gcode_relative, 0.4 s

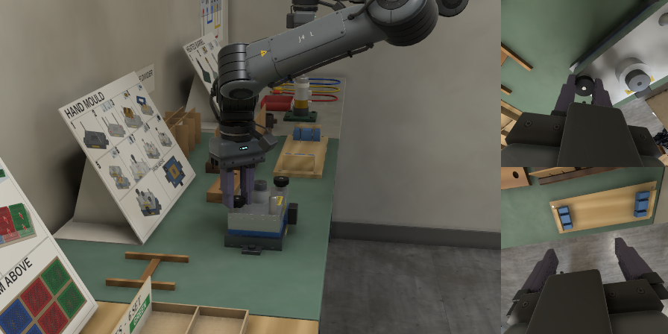R 250 -199 283, 0 0 -100, 0 -100 0, 94. L 337 328 93, 0 0 -100, -79 -61 0, 29. Base. Camera 148 1473 536, 13 -94 -31, -99 -14 1

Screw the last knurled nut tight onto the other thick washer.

T2 G91 G1 X-0.9 Y-0.5 Z-0.3 A-0.1 B-0.1 C-47.6 S1.0
